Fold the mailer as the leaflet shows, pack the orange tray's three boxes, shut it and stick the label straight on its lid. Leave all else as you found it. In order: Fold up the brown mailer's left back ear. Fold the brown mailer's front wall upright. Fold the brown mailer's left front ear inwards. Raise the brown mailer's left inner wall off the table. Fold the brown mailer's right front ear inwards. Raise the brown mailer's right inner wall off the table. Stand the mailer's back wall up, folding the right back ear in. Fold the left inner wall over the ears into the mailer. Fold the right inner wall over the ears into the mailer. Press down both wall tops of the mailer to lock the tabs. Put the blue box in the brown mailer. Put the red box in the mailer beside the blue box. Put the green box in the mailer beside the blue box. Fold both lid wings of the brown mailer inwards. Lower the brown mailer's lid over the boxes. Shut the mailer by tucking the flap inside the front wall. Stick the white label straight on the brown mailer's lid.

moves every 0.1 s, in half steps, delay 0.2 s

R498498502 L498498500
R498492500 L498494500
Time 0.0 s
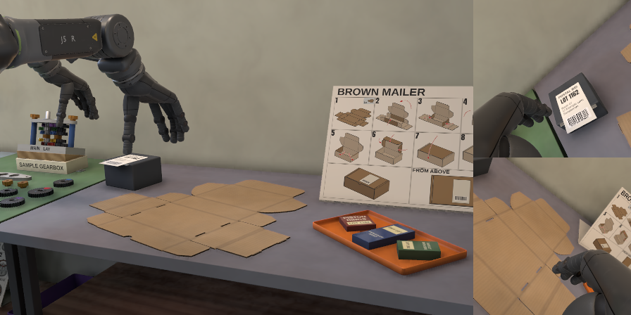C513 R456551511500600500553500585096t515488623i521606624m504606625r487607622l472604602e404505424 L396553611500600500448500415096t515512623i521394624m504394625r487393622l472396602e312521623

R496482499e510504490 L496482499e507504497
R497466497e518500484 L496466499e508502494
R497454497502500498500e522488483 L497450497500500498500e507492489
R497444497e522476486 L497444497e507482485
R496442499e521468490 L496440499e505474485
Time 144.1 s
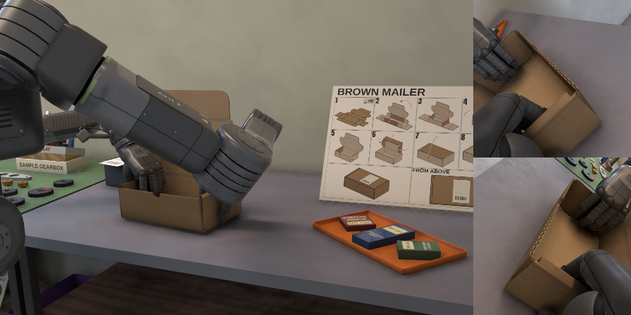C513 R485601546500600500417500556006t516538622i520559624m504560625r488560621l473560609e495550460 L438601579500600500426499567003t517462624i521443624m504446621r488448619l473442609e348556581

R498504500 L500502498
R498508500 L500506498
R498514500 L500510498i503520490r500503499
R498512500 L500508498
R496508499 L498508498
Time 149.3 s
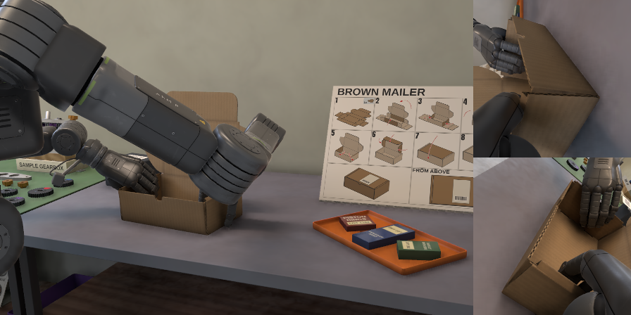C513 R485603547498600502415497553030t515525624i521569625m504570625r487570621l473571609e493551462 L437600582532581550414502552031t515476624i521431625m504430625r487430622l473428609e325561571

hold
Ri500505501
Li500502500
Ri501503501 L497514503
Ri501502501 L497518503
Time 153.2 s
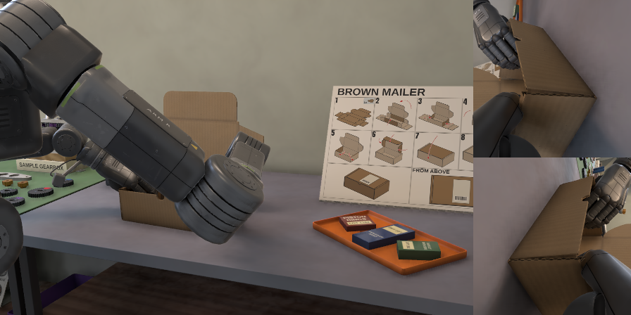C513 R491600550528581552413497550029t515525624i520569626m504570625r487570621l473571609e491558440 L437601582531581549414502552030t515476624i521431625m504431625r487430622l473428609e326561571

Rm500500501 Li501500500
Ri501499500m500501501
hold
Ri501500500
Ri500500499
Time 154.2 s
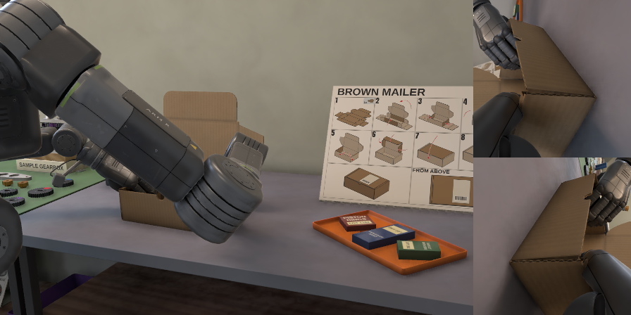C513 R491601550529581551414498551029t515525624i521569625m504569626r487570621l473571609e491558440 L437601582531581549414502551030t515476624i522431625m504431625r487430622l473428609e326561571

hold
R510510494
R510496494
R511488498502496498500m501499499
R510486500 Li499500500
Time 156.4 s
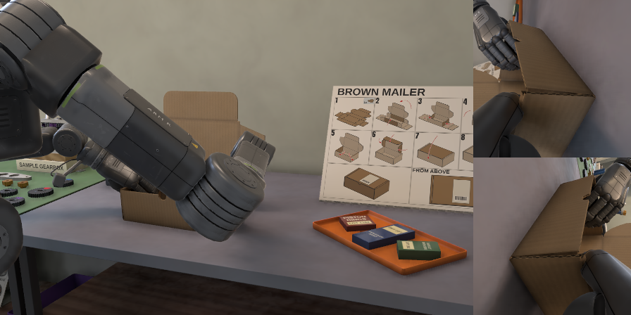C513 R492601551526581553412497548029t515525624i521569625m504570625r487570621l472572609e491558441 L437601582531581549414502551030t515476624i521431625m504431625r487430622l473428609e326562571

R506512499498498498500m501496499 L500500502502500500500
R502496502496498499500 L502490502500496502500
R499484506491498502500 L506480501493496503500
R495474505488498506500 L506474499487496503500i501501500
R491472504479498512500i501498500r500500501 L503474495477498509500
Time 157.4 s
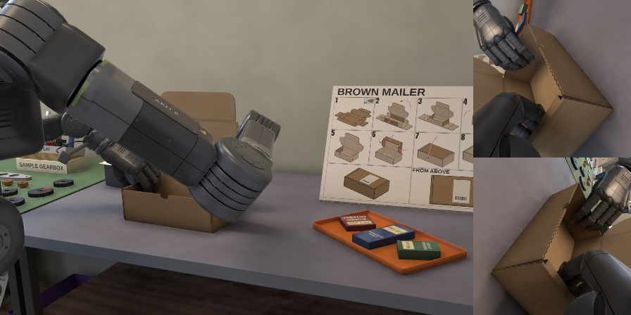C513 R490596551513594532411497546028t515525624i521568625m504567625r487569622l472572609e495552453 L438595581519594529412503548030t515476624i521431625m504431625r487430622l473428609e333558577

R492482498465498521500 L502480492463500516500
R494482499467500519500 L500482492465500517500
R494486499478500514500e502478537 L499488494477500511500
hold
hold
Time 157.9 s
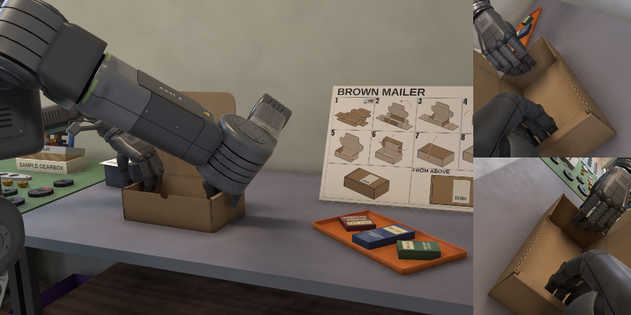C513 R489592550498600506412495547029t515525624i521569626m504569625r487569622l472572609e496547465 L438592578507600502412505547030t515476624i521431625m504431625r487430622l473428609e339556580

hold
hold
hold
hold
hold
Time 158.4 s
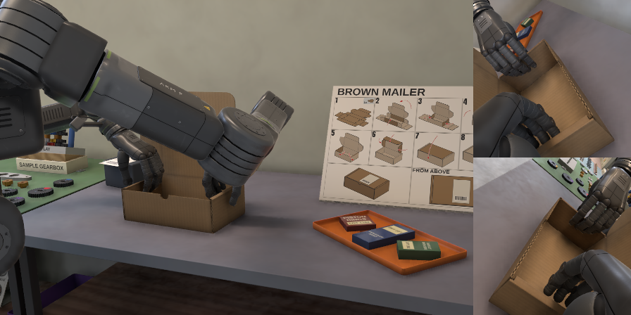C513 R488592550495600502412495548029t515525624i521569626m504569625r487569622l472572609e496545466 L438592578504600498412505547030t515476624i521431625m504431625r487430622l473428609e341555580

hold
Re495508503
Re484520507
Re475532511
Re468534513
Re468534515
Re465530517
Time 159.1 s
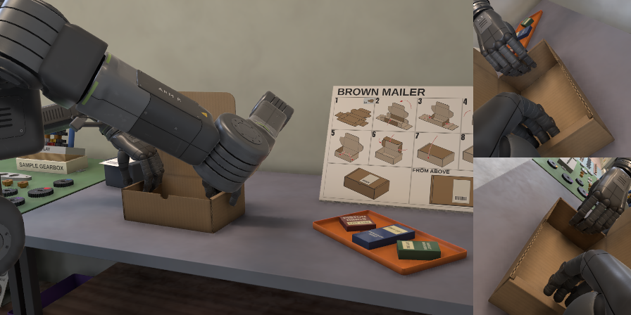C513 R488591550495600502412495548029t515525624i521569626m504569625r487570622l472572609e493548467 L438592578504600498412505547030t515476624i521431625m504431625r487430622l473428609e341556580

Re472524516 L500500498
hold
hold
hold
R503452495t500497500i500502500m500502500r500502500l500502500 L495452497t500503500i500496500m500497500r500497500l500497500
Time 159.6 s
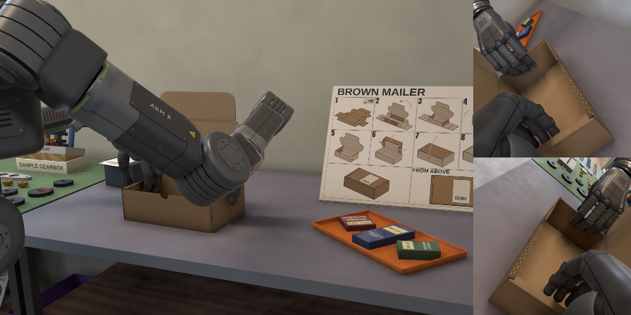C513 R488592550495600502412495548029t515525624i521569626m504569625r487570622l472572609e486555470 L438592578504600498412505547030t515476624i521431625m504431625r487430622l473428609e341556580

R507410485t500492500i500508500m500507500r500508500l500508500 L486412497498498498500t500508500i500491500m500491500r500491500l500491500
R523396462t500487500i500513500m500513500r500512500l501510500 L464404504500488492500t500513500i500486500m500486500r500487500l500488500
R538418439t500484500i500516500m500516500r500516500l500516500 L442432509497478487500t500517500i500484500m500484500r500485500l500484499
R555436422500502500500t500487500i500512500m500513500r500513500e547470439 L423452515495468485500t500517500i500484500m500484500r500484500l500485497
R558446417500504500500m500507500l500506499e545470430 L414462517496464483500
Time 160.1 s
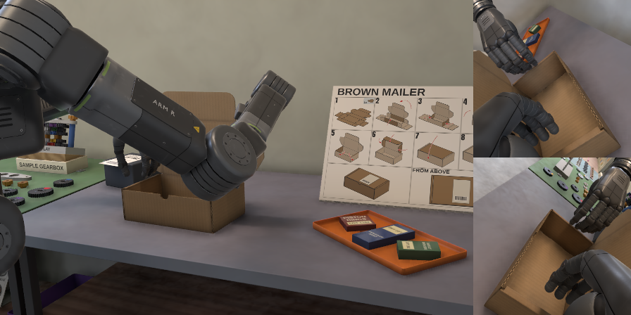C513 R490579548496600503412495548044t515517625i521577626m504577625r487577622l472579609e490552469 L435580578507600498411507545047t515484624i521422625m504422625r487421622l473419609e338552583

R555458420500512502500l500501499e534478430 L412466519496462481500l500497499
R546466433500518502500 L414468519496464481500l499497499e367438462
R534478450500524500500 L427474516498470483500e389428467
R524486465500524500500 L437478514497474487500e407408477
R518492473500524500500 L446482512496478489500e424372491
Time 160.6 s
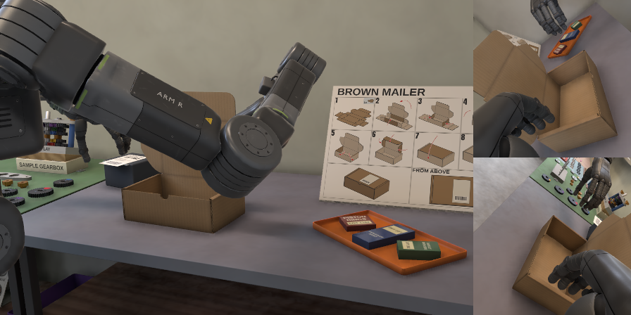C513 R504566528496600503417494555069t515504625i521589626m504589625r487590622l473588610e499547451 L414569583524597499404524514079t514501624i521406625m504406625r487406622l473405607e302538576

R517494477500522500500 L457482507498482489500e443396487
R515494481500520500500 L464484504498484491500e459476464
R512496482500518500500 L464486504498484491500e463546438
R512494482500518500500 L461486510498484491500e465568427
R512496482500518500500 L461488510499484494500e473564428
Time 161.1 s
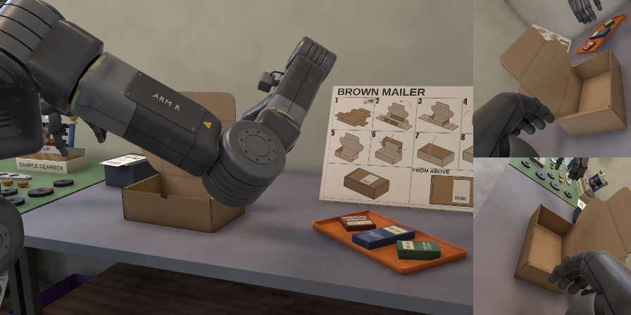C513 R508564523496600504428494569070t515504625i521589626m504589625r487590622l473588610e499547443 L404565585533594502406533499080t514501624i521406625m504406625r487406622l472404607e289521572

R516494475500524500500 L473490508499490496500e484542451
R524492468500534500500 L487496503
R527490461500540500500
R530490460500542500500
R530490460500542500500
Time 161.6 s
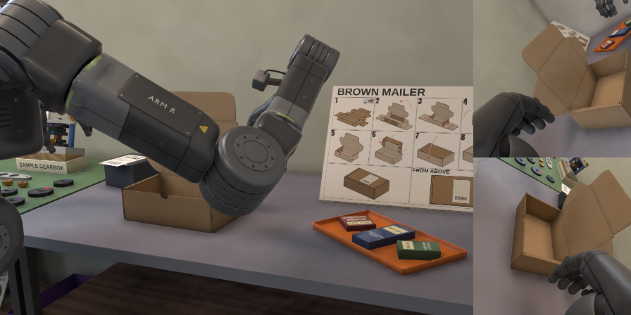C513 R512563517497600505443494582070t515504625i521589626m504589625r487590622l473588610e498548435 L397562587538593504408538489080t514501624i521406625m504406625r487406622l472404607e284533558

R529490462500542500500
R527490461500542500500
R527490461500542500500
R527490461500542500500
R529490462500542500500
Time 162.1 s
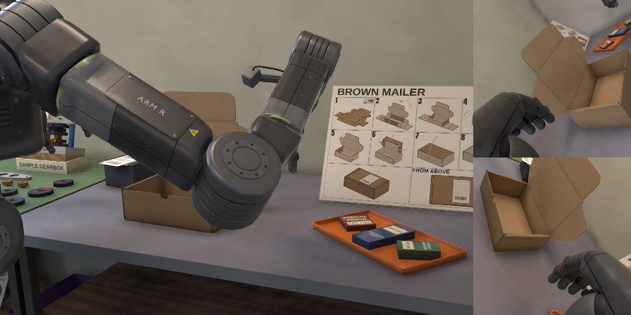C513 R519560506499600506479494598070t515504625i521589626m504589625r487590622l473588610e496546418 L397563587537593504408538489080t514501624i521406625m504406625r487406622l472404607e284533558

R529490462500542500500
R527490461500542500500
R527490461500542500500
R527490461500542500500
R529490462500542500500e484498472
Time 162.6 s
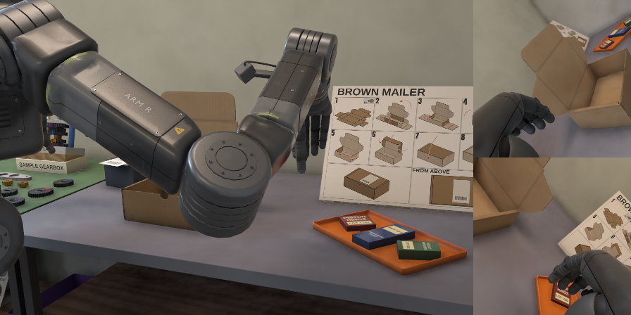C513 R526558498501600506512494599070t515504625i521589626m504589625r487590622l473588610e493544409 L397563587537593504408538489080t514501624i521406625m504406625r487406622l472404607e284533558

R529490462500542500500
R529490463500542500500
R529490462500542500500
R529490463500542500500
R529490462500542500500
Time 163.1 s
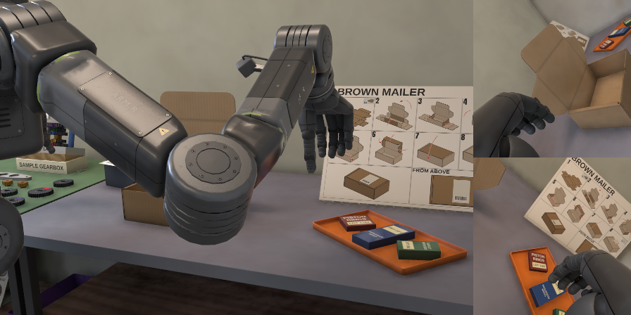C513 R533556488503600506546493589070t515504625i521589626m504589625r487590622l473588610e489543402 L397562587537593504408538489080t514501624i521406625m504406625r487406622l472404607e284533558

R527490463500542500500
R527490463498542500500
R529490463498542500500
R529490463500542500500
R520494474500530500500
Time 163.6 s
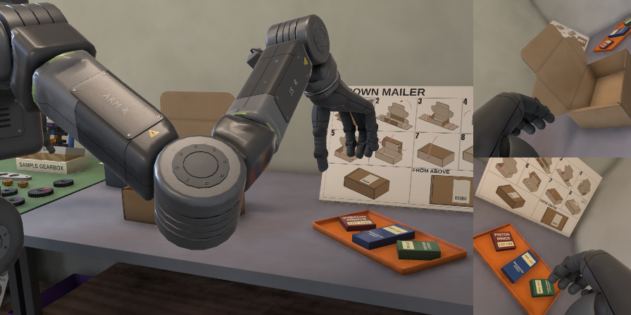C513 R539554478505600505574493567070t515504625i521589626m504589625r487590622l473588610e487543398 L397562587537593504408538489080t514501624i521406625m504406625r487406622l472404607e284533558

hold
hold
hold
hold
hold
R503500505 L503500505
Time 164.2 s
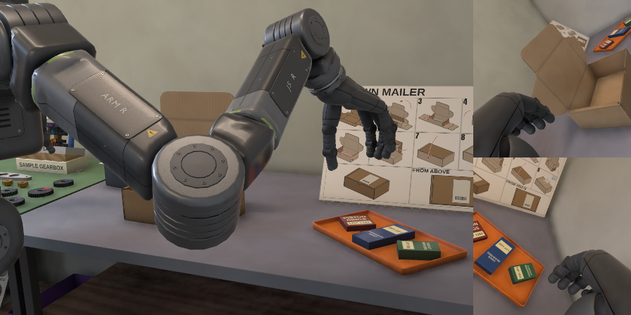C513 R543552473506600504586493550070t515504625i521589626m504589625r487590622l473588610e487543398 L397562587537593504408538489080t514501624i521406625m504406625r487406622l472404607e284533558

hold
hold
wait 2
B500498502
B501488509
B504474521
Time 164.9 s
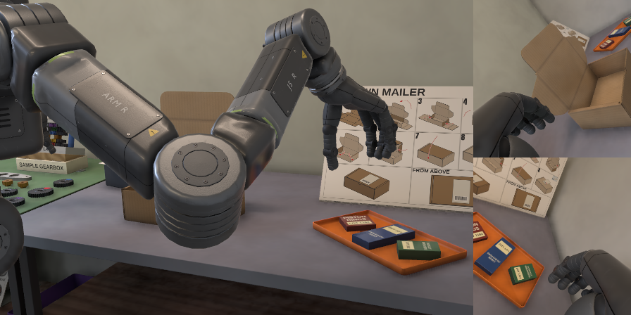C513 R544552473506600504586493550070t515504625i521589626m504589625r487590622l473588610e487543398 L397563587537593504408538489080t514501624i521406625m504406625r487406622l472404607e284533558

B506460532
B507452539
B507450540
B507454537
L494502507500498500500 B505464529
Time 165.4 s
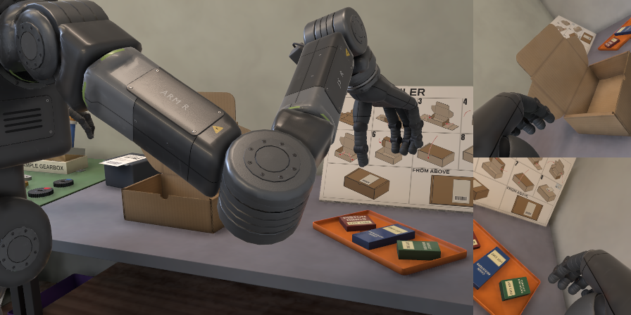C513 R558553478505600504581493559070t515504625i521589626m504589625r487590622l473588610e505543398 L401562577537593508409537480080t514501624i521406625m504406625r487406622l472404607e290533542

B503480517
hold
hold
hold
L502498498
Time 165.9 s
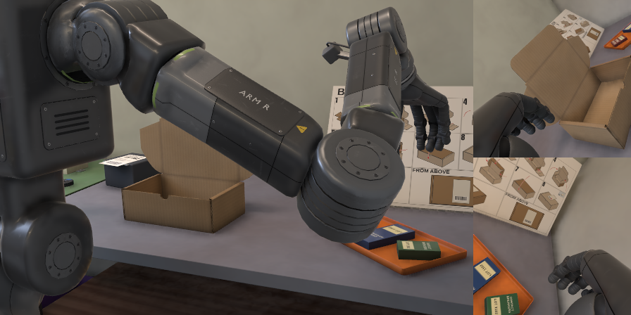C513 R568552484505600504576493564070t515504625i521589626m504589625r487590622l473588610e525542400 L404563571536593511411538473080t514501624i521406625m504406625r487406622l472404607e298533523

hold
hold
hold
hold
hold
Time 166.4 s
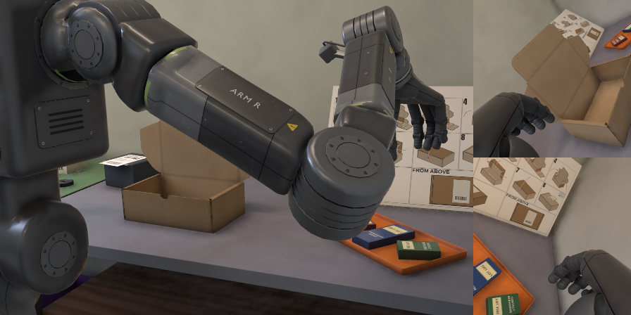C513 R568553484505600505576493564070t515504625i521589626m504589625r487590622l473588610e525543400 L404562571536593511411537473080t514501624i521406625m504406625r487406622l472404607e297533524

R499514514498486500500i500502500r500498500l499502499
R500528527498470500500t501507500i500499500m500498500
R501538533498462500500t500502500i500500499
R501538533498460498500t500504500
R499538533498462498500t500498500i500499500
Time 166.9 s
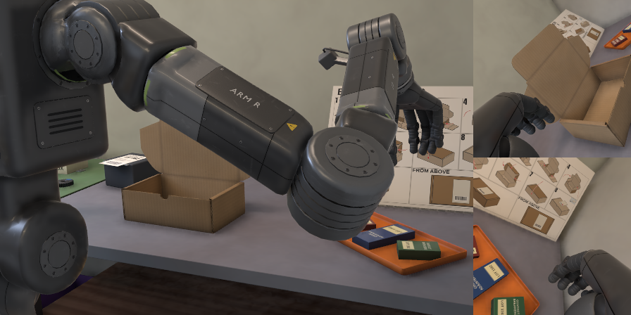C513 R568556487505600504568494573066t515508625i521589626m504588625r487588622l473586610e525543400 L404562571536593511411537473080t514501624i521406625m504406625r487406622l472404607e298533524

R498538534498462500500
R498538534498462500500
R501538533498462498500
R499538533498460498500
R499538533498462500500
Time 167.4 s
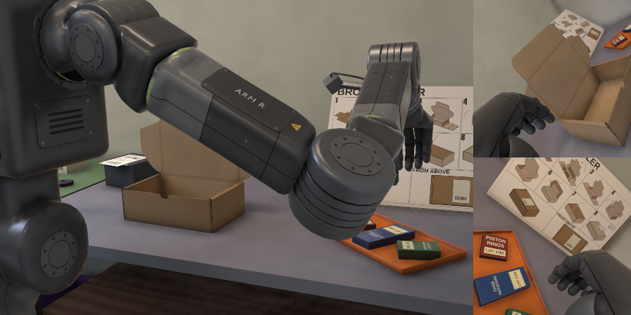C513 R567566495505600504540495591066t515507625i521588626m504587625r487588622l473586610e526544404 L404562571536593511411537473080t514501624i521406625m504406625r487406622l472404607e298533524

R498538534498462500500
R499538533498462500500
R501538533497460497500
R499538533497460497500
R499538533498462498500
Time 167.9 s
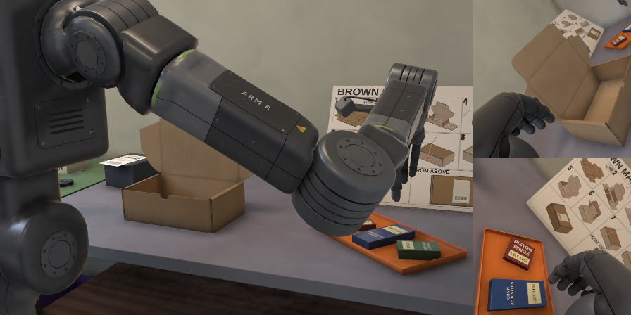C513 R567575502504600503508496600066t515506625i521588626m504587625r487588622l473586610e527546411 L404563571536593511411537473080t514501624i521406625m504406625r487406622l472404607e298533524

R499536533498462500500
R499536531498462500500
R499538533498462500500
R499540533498462498500
R499534531498464498500
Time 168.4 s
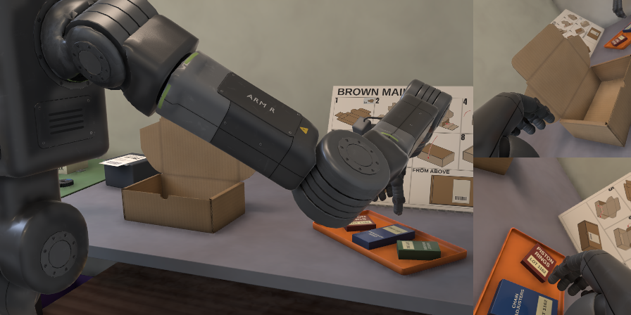C513 R567585510504600503475498597066t515506625i521588626m504587625r487588622l473586610e529548424 L404563571536593511411537473080t514501624i521406625m504406625r487406622l472404607e297533524

R499522520498474498500
hold
hold
hold
hold
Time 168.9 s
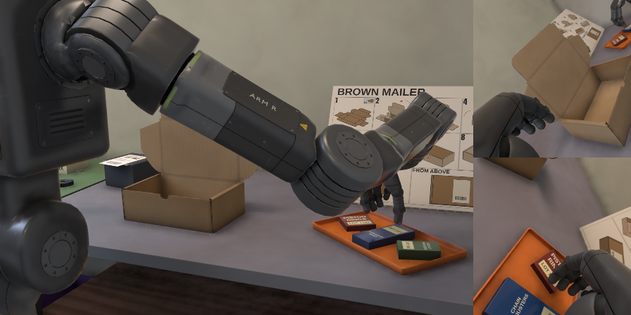C513 R566591515505600502455500590066t515506625i521588626m504587625r487588622l473586610e529548435 L404563571536593511411537473080t514501624i521406625m504406625r487406622l472404607e298533524

hold
hold
R500498498
hold
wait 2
R500524500
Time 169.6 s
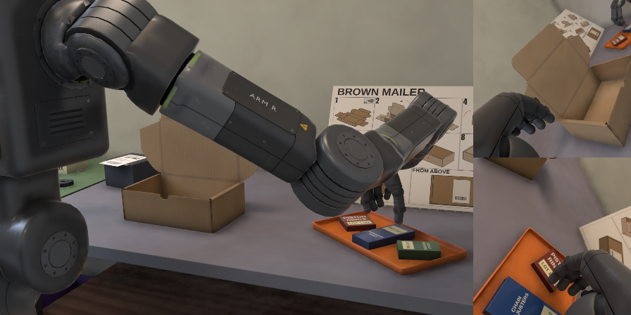C513 R567591515505600503456500590066t515506625i521588626m504587625r487588622l473586610e530548435 L404563571536593511411537473080t514501624i521406625m504406625r487406622l472404607e298533524

R502548502
R500556502
R502544500
R500524500
hold
R500498500500500500500
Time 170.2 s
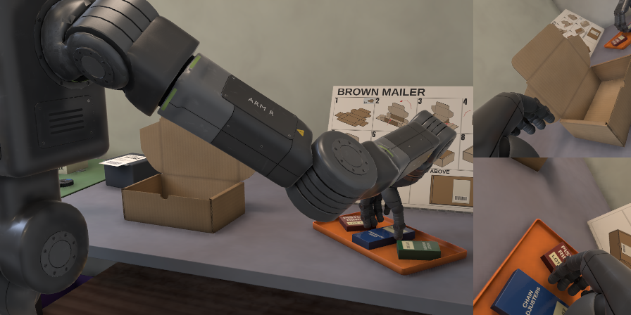C513 R567601515505600502456500590066t515506625i521588626m504587625r487588622l473586610e527551436 L404563571536593511411537473080t514501624i521406625m504406625r487406622l472404607e298533524

R500498500
hold
R500500500t500504500i500496500m500495500r500495500l499500499
R500504500
Rt500504500i500496500m500495500r500495500
Rt500504500i500496500m500495500r500495500
R500500500t500504500i500496500m500495500r500495500l499503498
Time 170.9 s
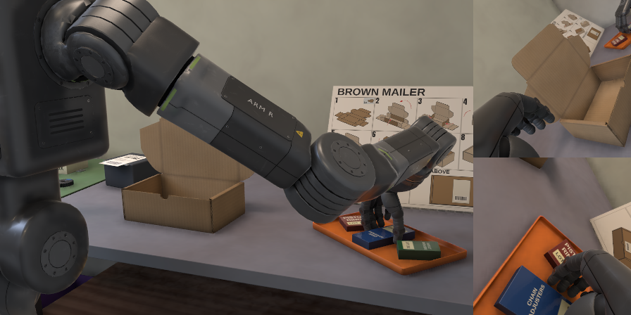C513 R567601515505600502456500590060t515509625i521585626m504584625r487584622l473584611e527551437 L404563571536593511411537473080t514501624i521406625m504406625r487406622l472404607e298533524

Rt500504500i500495500m500495500r500495500l499504498
Rt500504500i500495500m500499500r500495500l499508498
Rt500499500i500495500m500501500r500495500
Rt500500499i500499500m500499500r500499500
Rt500506499i500498499m500497499r500499500
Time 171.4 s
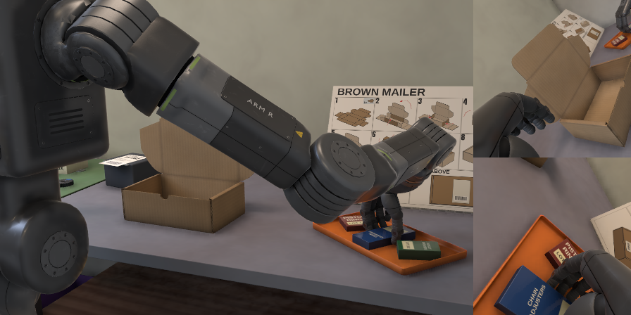C513 R567602515505600502456500590050t515514625i521578626m504578626r487577622l473585610e527551437 L404563571536593511411537473080t514501624i521406625m504406625r487406622l472404607e298533524

R500490500t500513499i500496499m500496499r500499499
R500472500t501516498i500493499m500496499r500498499l500499500
R497446503
R491420504500498500500t500515498i500492499m500495499
R467420511500494500500l500498500
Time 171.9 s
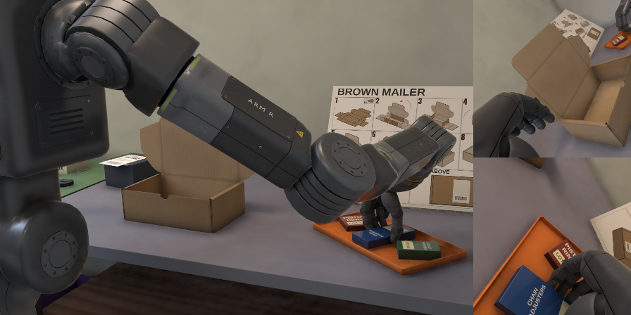C513 R567600515505600502456500590047t516515624i521577625m504577625r487576621l472590609e528551436 L404563571536593511411537473080t514501624i521406625m504406625r487406622l472404607e298533524

R433440524500488502500
R404462534497484503500
R393474537497482503500l500498500
R389474538497482503500
R389476538499480504500
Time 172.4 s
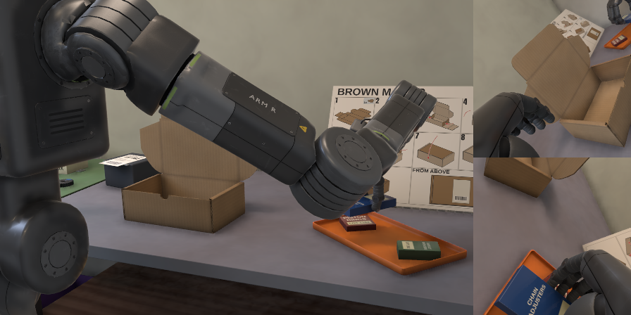C513 R555585519504600502450500586047t516515624i521577625m504577625r487576621l472587609e529549435 L404563571536593511411537473080t514501624i521406625m504406625r487406622l472404607e298533524

R388476540499480504500t499514498l500498500
R391478539500480502500
R392480541500482502500
R393482545500482502500
R396486550500482502500l500499500
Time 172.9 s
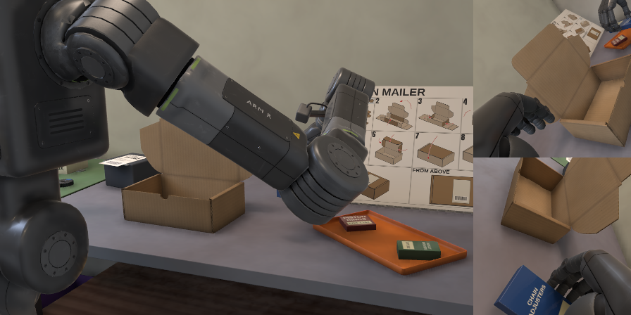C513 R528580528502600501436500577047t515515624i521577625m504577625r487576621l473584609e526553441 L404563571536593511411537473080t514501624i521406625m504406625r487406622l472404607e297533524

R397488555500482502500
R399494557500482500500
R400496561502482500500
R403500564502484498500l500499500
R405502567504484499500
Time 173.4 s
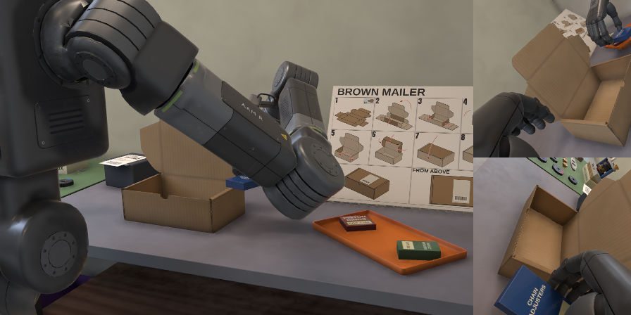C513 R502577541501600501425500566047t515515624i521577625m504577625r487576621l473583609e520556455 L404563571536593511411537473080t514501624i521406625m504406625r487406622l472404607e297533524

R406504569504484499500
R406504571504484499500
R406506571502484498500i499492499l500499500
R404504569502484498500
R426504555504486499500
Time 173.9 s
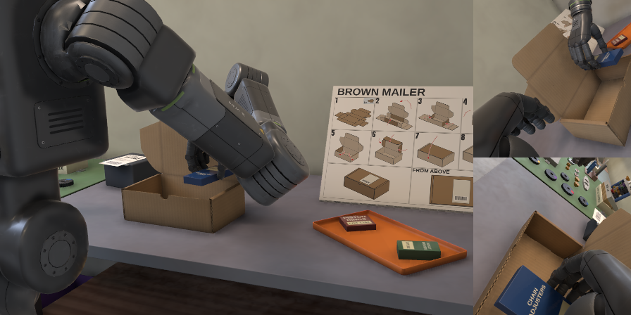C513 R478578558502600503417500555047t515515624i521577625m504577625r487576621l473582609e509556474 L404563572536593511411537473080t514501624i521406625m504406625r487406622l472404607e297533524

R459500528
R492498506502498500500r501498500l500499500
hold
hold
Ri500492499l500498500
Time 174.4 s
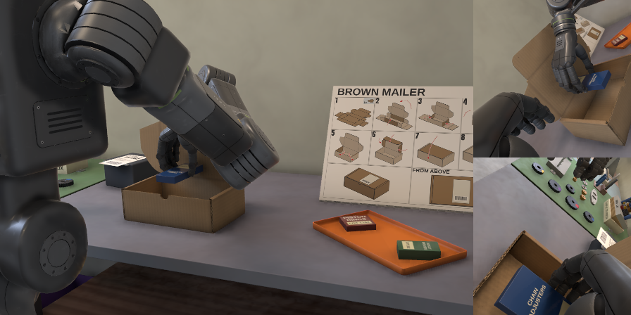C513 R463579569503600504412500547047t515515624i521577625m504577625r487576621l473581609e500553486 L404563572536593511411537473080t514501624i521406625m504406625r487406622l472404607e298533524

hold
R500518498
R500556498
R503588497l500498500
R504600499
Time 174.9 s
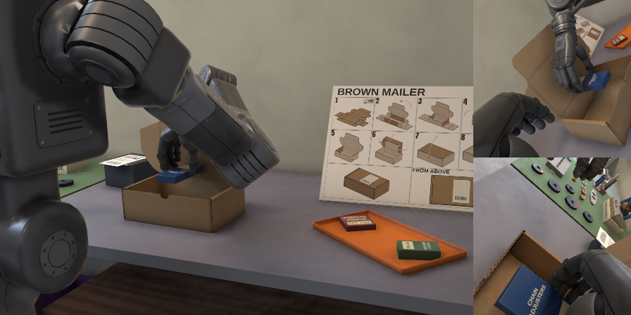C513 R463580569503600505412500548047t515515624i521577625m504577625r488577622l473579609e500553486 L404563572536593511411537473080t514501624i521406625m504406625r487406622l472404607e298533524

R502586498
R500558498
R500528498
R502510498
hold
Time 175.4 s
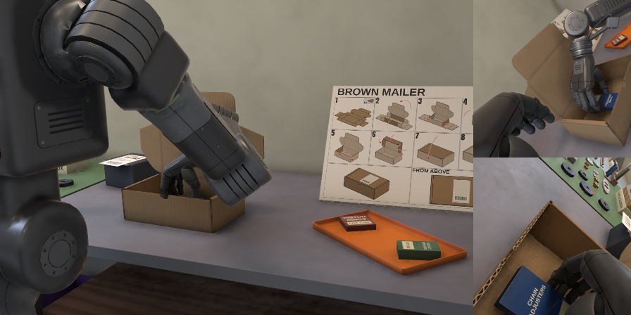C513 R464601568502600504412500548047t515515624i521577625m504577625r488577622l473577609e496559482 L404563572536593511411537473080t514501624i521406625m504406625r487406622l472404607e298533524

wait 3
Rt499507500i500496500m500498500r500499500
Rt500499500i500499500m500499500r500499500
Ri500501500m500501500r500501500l500501500
Rt500499500i500502500m500502500r500502500l500502500
Rt500499500i500503500m500503500r500503500l500503500
R500500498t500498500i500503500m500503500r500503500l500504500
Rt500496500i500505500m500505500r500506500l501505500
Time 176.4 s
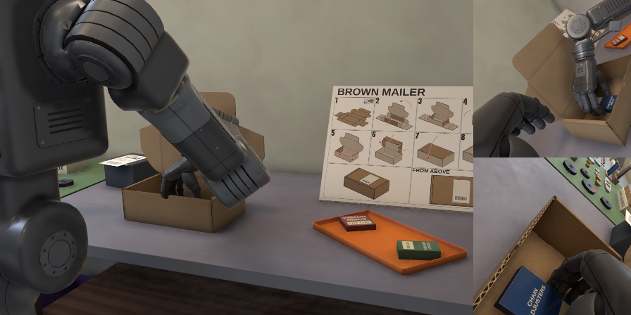C513 R464602568503600505412500548051t515513624i521579625m504579625r488578622l473578609e496559482 L404563571536593511411537473080t514501624i521406625m504406625r487406622l472404607e298533524

Rt500497500l500507500
hold
hold
R502474498
R502434498
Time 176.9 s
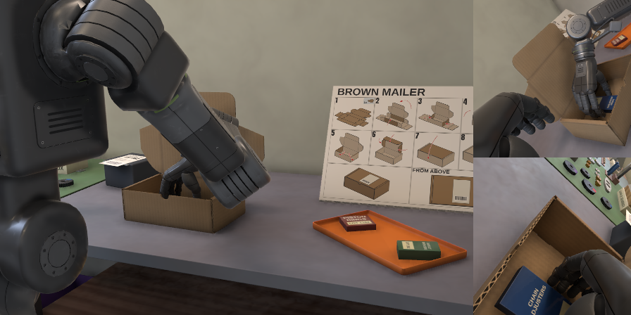C513 R464602568503600505412500548059t515509624i521584625m504584625r488584622l473587609e496560482 L404563571536593511411537473080t514501624i521406625m504406625r487406622l472404607e298533524

R502398500
R500388498
R500406498
R500448498
hold
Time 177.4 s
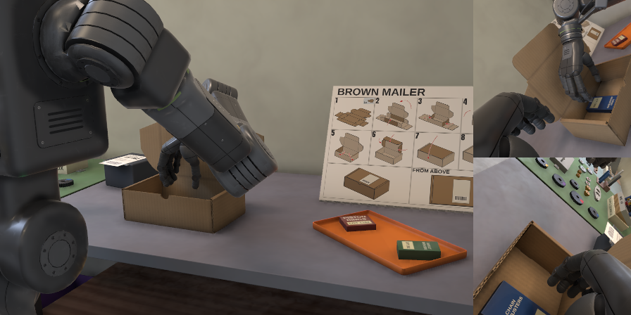C513 R464584568503600505412500548060t515509624i521584625m504584625r488584622l473587609e499555484 L404563571536593511411537473080t514501624i521406625m504406625r487406622l472404607e298533524

hold
R502498500
R505498497500504500500t500498500i500502500m500503500r500503500l500502500
R520496486500516500500t500492500i500508500m500508500r500508500l500504499
R537496472500530502500i500508500m500508500r500508500l500504499
R550494462500540502500
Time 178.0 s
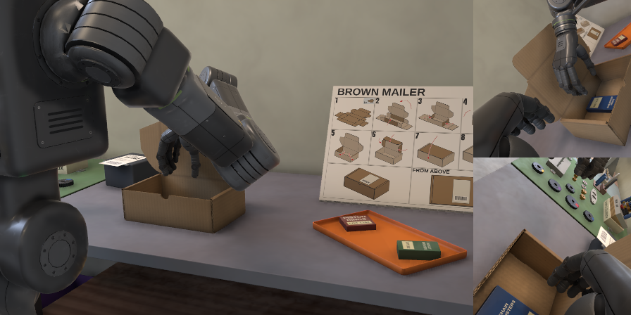C513 R464580568503600504413500549062t515508625i521585626m504586625r488586622l473589609e501554484 L404563572536593511411537473080t514501624i521406625m504406625r487406622l472404607e298533524

R552494461500544502500
R552494462500542502500l500502500
R552494462500542502500
R552494462500542502500
R550494462500542502500
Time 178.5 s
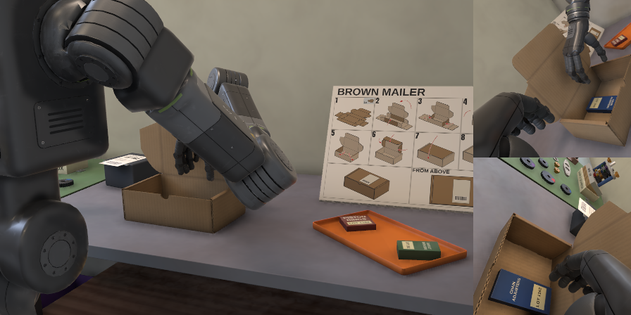C513 R474579560503600504431499573076t515501624i521592626m504592625r488593622l473593608e506559473 L404563571536593511411537473080t514501624i521406625m504406625r487406622l472404607e298533524

R550494462498540502500
R552494462498540502500
R551496464498542502500
R552496462500542502500
R549494464500542502500
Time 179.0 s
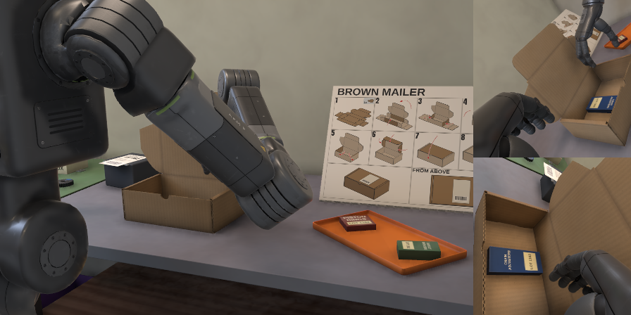C513 R487577551502600502461499592076t515501624i521592626m504592625r488593622l473592608e511562461 L404563571536593511411537473080t514501624i521406625m504406625r487406622l472404607e298533524

R552494462500542500500
R553496465498542502500
R553498465498540502500e499510469
R554498469500540502500
R553500473502542502500
